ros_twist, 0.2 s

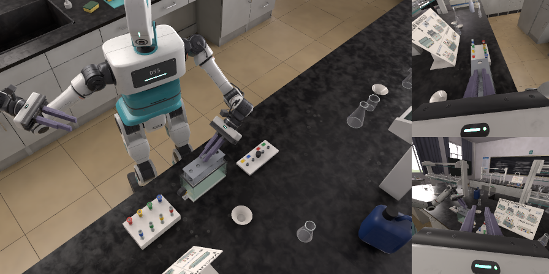R 346 -390 453, 66 73 -17, 73 -68 -9, 26. L 538 34 208, 19 -79 -58, -97 -24 1, 11. Base. Camera 1233 -341 1357, -54 30 -79, 47 88 1

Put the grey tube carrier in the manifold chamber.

right_twist: {linear: {x: 0.000, y: 0.000, z: 0.000}, angular: {x: 0.00, y: 0.00, z: 0.00}}
right_gripper: {position: 0.026}
left_twist: {linear: {x: 0.001, y: 0.000, z: -0.097}, angular: {x: 0.00, y: 0.00, z: 0.00}}
left_gripper: {position: 0.000}
cmd_vel: {linear: {x: 0.000, y: 0.000}, angular: {z: 0.00}}
